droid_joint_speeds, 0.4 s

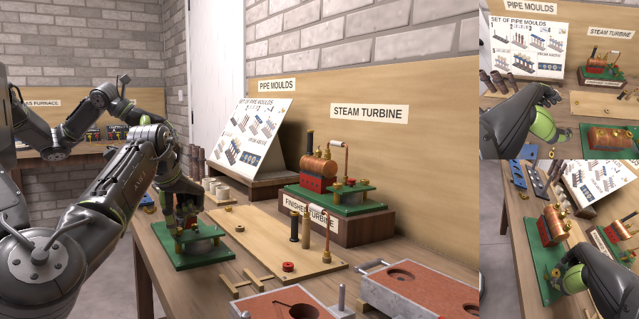R joints 34 42 -39 124 52 -78 10, 417 -121 920, 1 0 -100, 70 72 0, 7, tips 15 31 125, 16 61 126, 7 44 70, -9 39 63, -21 41 57. L joints 30 54 -17 134 49 -79 84, 458 189 1058, 23 -60 -77, -93 -36 0, 62, tips 15 -8 124, 21 -85 125, 4 -86 126, -13 -86 122, -28 -88 109. Torso joints 440. Camera 252 -819 1196, 40 90 -18, 91 -41 -1

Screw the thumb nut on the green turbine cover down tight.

[0.00, 0.00, 0.00, 0.00, 0.00, 0.00, 0.00, 0.86, -0.021, -0.022, 0.004, 0.012, 0.021, 0.004, 0.000, 0.000, 0.000, 0.000, 0.000, 0.000, 0.000, 0.000, 0.000, 0.00, 0.00, 0.00, 0.00, 0.00, 0.00, 0.00, 0.35, 0.000, 0.000, 0.000, 0.000, 0.000, 0.000, 0.000, 0.000, 0.000, 0.000, 0.000, 0.000, 0.000, 0.000, 0.000, 0.000]
